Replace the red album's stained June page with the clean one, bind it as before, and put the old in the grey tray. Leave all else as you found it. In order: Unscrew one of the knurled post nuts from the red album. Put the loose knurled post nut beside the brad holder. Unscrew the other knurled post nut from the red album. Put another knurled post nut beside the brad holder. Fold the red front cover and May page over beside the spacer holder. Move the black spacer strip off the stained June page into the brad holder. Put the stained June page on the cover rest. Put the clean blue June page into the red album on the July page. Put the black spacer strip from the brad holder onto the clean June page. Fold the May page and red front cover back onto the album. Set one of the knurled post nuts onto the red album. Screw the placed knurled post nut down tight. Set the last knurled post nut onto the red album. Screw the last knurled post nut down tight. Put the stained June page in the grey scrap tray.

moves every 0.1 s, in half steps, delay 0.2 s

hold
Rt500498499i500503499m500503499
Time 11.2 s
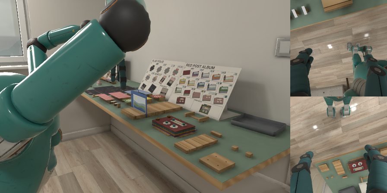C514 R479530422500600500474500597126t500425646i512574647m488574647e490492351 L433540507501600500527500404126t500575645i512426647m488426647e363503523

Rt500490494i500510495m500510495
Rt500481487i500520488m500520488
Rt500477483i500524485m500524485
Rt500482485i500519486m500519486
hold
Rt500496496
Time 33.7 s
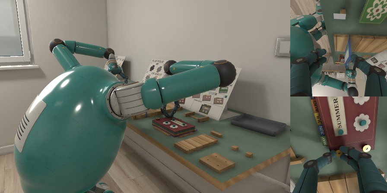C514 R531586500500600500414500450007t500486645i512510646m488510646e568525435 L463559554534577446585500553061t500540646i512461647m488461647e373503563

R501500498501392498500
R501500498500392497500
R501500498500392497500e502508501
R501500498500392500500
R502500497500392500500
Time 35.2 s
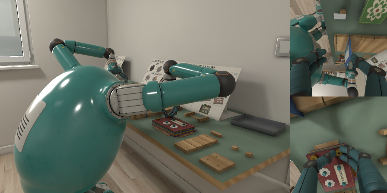C514 R530586500500600500590500544007t500486645i512510646m488510646e569535437 L463559554534577446585500553061t500540646i512461647m488461647e373503563

R503500500500392497500
R503502500500392497500
R502502501501392498500
R502500501500400500500e500508503
R502500501500438500500
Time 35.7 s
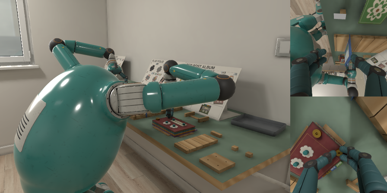C514 R530586500500600500509500600007t500486645i512510646m488510646e569539437 L463559554534577446585500553061t500540646i512461647m488461647e373503563

hold
hold
R500502500500500500500
Rt500509497i500495499m500495499
Rt500503499i500498500m500498500
R500500500500502500500t500499500i500501500m500501500
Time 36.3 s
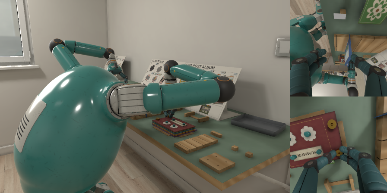C514 R531586500500600500462500593007t500486645i512510646m488510646e570540437 L463559554534577446585500553061t500540646i512461647m488461647e373503563

R502498501500506500500t500498500i500502500m500502500
R502496501500516500500t500497499i500503499m500503499
R500498500500550500500t500496500i500504500m500504500
R500498500500588500500t500495500i500507500m500507500
R500500500499604502500t500497500e498484499
R500500500499608502500
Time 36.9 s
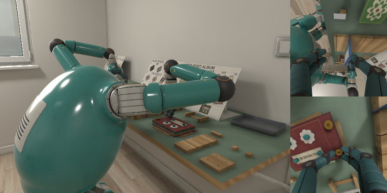C514 R531585500500600500480500598014t500482645i512514646m488513646e569539437 L463559554534577446585500553061t500540646i512461647m488461647e373503563

R500500500499610502500m500502500
R500500500502610501500
R500500500502608501500
R500500500499608502500e498484499
R500500500499608502500
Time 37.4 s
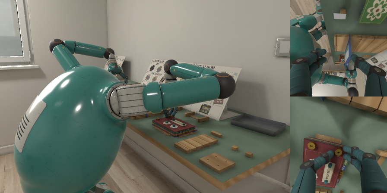C514 R531585500500600500573500568023t500479645i512520646m488519646e569536437 L463559554534577446585500553061t500540646i512461647m488461647e373503563

R500498500499608502500
R500500500500608503500
R500500500500608500500e498482496
R500500500500608500500
R500500500499610502500
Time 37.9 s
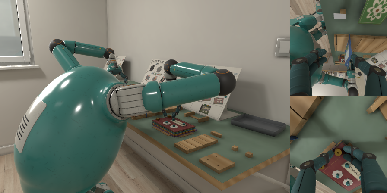C514 R531585500500600500596500473023t500479645i512520646m488519646e569533436 L463559554534577446585500553061t500540646i512461647m488461647e373504563

R500500500500610503500
R500500500499608502500e497482498
R498500499499608502500
R499498502500610500500
R500500500499608502500
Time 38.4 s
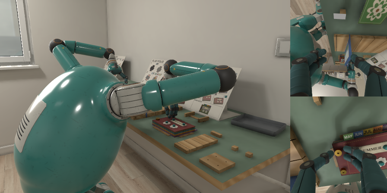C514 R531585500500600500527500404023t500479645i512520646m488519646e568529435 L463559554534577446585500553061t500540646i512461647m488461647e373504563

R500500500499608502500
R500500500499608502500e496482499
R500500500502608501500
R500500500502610501500
R500500500499610502500
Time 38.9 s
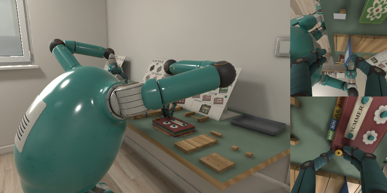C514 R531585500500600500431500427023t500479645i512520646m488519646e568525435 L463559554534577446585500553061t500540646i512461647m488461647e373503563

R500500500499608502500e494482501
R500500500499608502500
R500500500500608503500
R500500500500600503500
R500500500499564502500
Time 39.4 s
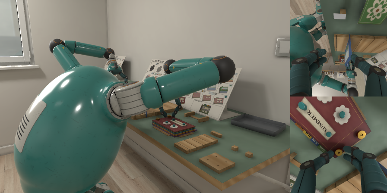C514 R531585500500600500402500522023t500479645i512520646m488519646e566521435 L463559554534577446585500553061t500540646i512461647m488461647e373503563

hold
hold
hold
R500502500500498500500t500504500i500496500m500496500
R500504500500496500500
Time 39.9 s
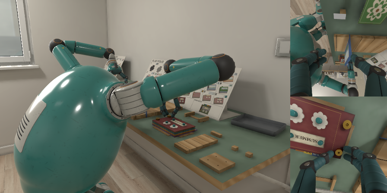C514 R531585500500600500424500565023t500479645i512520646m488519646e566519435 L463559554534577446585500553061t500540646i512461647m488461647e373503563

R500504500500496500500t500504500i500496500m500496500
R500502500500496500500t500504500i500495500m500496500
R500500500500494500500t500504500m500496500
R500500500500494500500t500499500i500495500m500496500
R500500500500494500500i500495500m500496500
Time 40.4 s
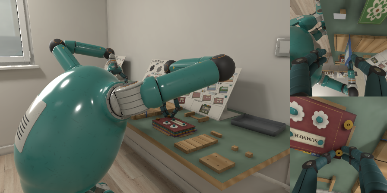C514 R531586500500600500422500562013t500484645i512514646m488514646e566520435 L463559554534577446585500553061t500540646i512461647m488461647e373503563

R500500500500486500500i500500499m500498500
R500500500501450498500t500505499i500498499m500498499e500500500
R500500500501412498500t500510497i500495498m500495498
R500500500501396498500t500512496i500492497m500493497
R500500500501392498500
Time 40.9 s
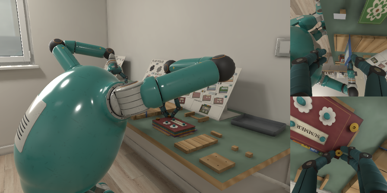C514 R531586500500600500407500537010t500484645i512512646m488511646e566520435 L463559554534577446585500553061t500540646i512461647m488461647e373503563

R500500500501392498500i500492497m500493497e502508501
R498500499500392497500
R498500499500392497500
R500502500500392500500
R501500498500392500500
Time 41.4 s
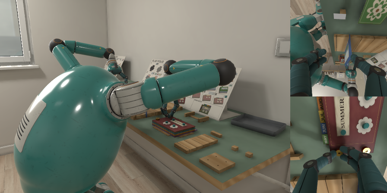C514 R531586500500600500419501441007t500486645i512511646m488510646e567524435 L463559554534577446585500553061t500540646i512461647m488461647e373503563

R501500498501392498500e503512500
R501502498500394497500
R501502498500394497500
R501500498501392498500e502512501
R502500497501392498500
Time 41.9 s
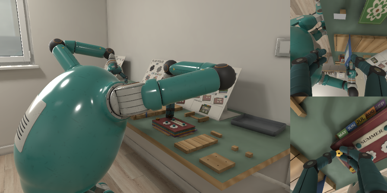C514 R530586501500600500508500400007t500486645i512510646m488510646e568528436 L463559554534577446585500553061t500540646i512461647m488461647e373503563

R504500498501392498500
R504502498501392498500e500512503
R503502500500392497500
R503500500500392497500
R503500500501394498500e502506497
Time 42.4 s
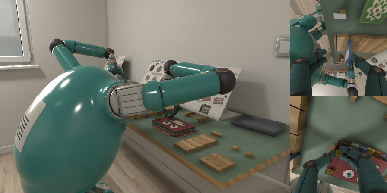C514 R530586500500600500589500455007t500485645i512510646m488510645e569532436 L463559554534577446585500553061t500540646i512461647m488461647e373503563

R503502500501394498500
R503502500501392498500
R503500500500392497500
R503500500500392497500
R503502500501392498500e501508498
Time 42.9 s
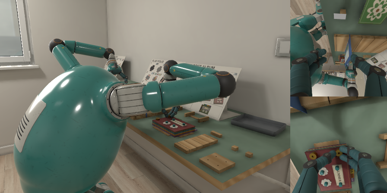C514 R530586500500600500585500552007t500485645i512510646m488510645e569535436 L463559554534577446585500553061t500540646i512461647m488461647e373503563

R503502500501392498500t500511496m500495499
R503500500501392498500
R502502501500392497500
R502502501500400497500e500506503
R502502501500438500500
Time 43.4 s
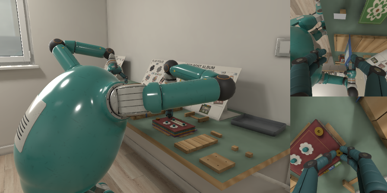C514 R531586500500600500500500600007t500486645i512511646m488510646e570538437 L463559554534577446585500553061t500540646i512461647m488461647e373503563

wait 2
R500502500500500500500
hold
Rt500507497i500494498m500495498
R502500501500502500500t500502499i500498499m500498499
R502500501500504500500t500499500i500501500m500501500
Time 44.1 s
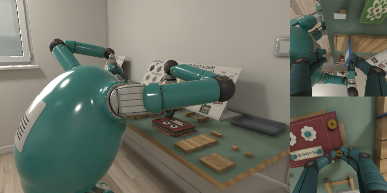C514 R531586500500600500462500593007t500486645i512511646m488511646e570539437 L463559554534577446585500553061t500540646i512461647m488461647e373503563

R500498500500506500500t500498500i500502500m500502500
R500498500500516500500t500497500i500503500m500503500
R500498500500552500500t500496500i500504500m500504500
R499498502499588502500t500495500i500507500m500507500
R499498502499604502500t500497500i500507500
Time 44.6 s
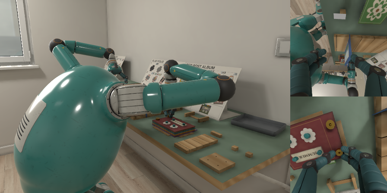C514 R531585500500600500473500596013t500483645i512514646m488513647e570539437 L463559554534577446585500553061t500540646i512461647m488461647e373503563

R500500500499608502500t500498500i500504500e498484499
R500500500502608501500i500501500
R500500500500608500500
R500500500499610502500
R500500500500610503500e498486496
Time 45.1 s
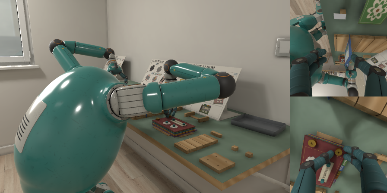C514 R531585500500600500566500576024t500479645i512520646m488520647e569536437 L463559554534577446585500553061t500540646i512461647m488461647e373504563

R500500500502608501500
R500500500499608502500
R500502500499608502500
R500500500499608502500e497482498
R500500500499608502500
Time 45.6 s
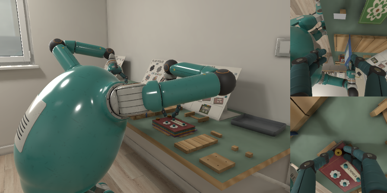C514 R531585500500600500598500482024t500479645i512520646m488520647e569533436 L463559554534577446585500553061t500540646i512461647m488461647e373503563

R500498500500610500500
R500500500500610500500
R500500500500608503500
R500500500500608503500e496480495
R500500500499608502500
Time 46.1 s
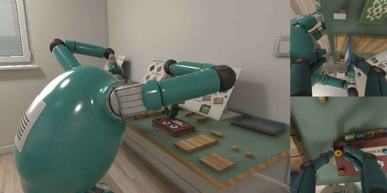C514 R531585500500600500536500407024t500479645i512520646m488520647e568529436 L463559554534577446585500553061t500540646i512461647m488461647e373503563

R500498500499608502500
R500500500499608502500
R500500500499608502500
R500500500499610502500
R500500500500610500500e495478496
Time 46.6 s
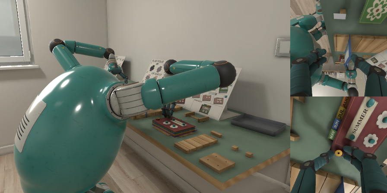C514 R531585500500600500439500421024t500479645i512520646m488520647e568525435 L463559554534577446585500553061t500540646i512461647m488461647e373503563

R500500500500608500500
R500500500499608502500
R500500500500608503500
R500500500500608503500
R500500500499602502500e494484501
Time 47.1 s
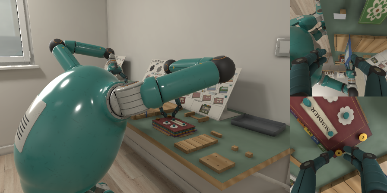C514 R531585500500600500401500512024t500479645i512520646m488520647e567521435 L463559554534577446585500553061t500540646i512461647m488461647e373503563

R499500502499564502500
R500500500500522500500
hold
hold
R500502500500496500500t500504500i500496500m500496500
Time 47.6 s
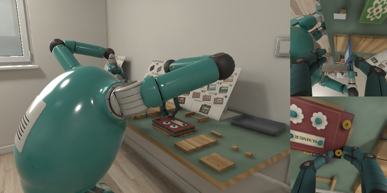C514 R531585500500600500424500566024t500479645i512520646m488520647e566518434 L463559554534577446585500553061t500540646i512461647m488461647e373503563

Ri500495500m500495500
R499502502500496500500t500504500m500495500
R499502502500494500500t500504500i500495500m500495500
R500502500500494500500t500504500i500495500m500495500
R500502500500496500500t500499500i500495500m500495500
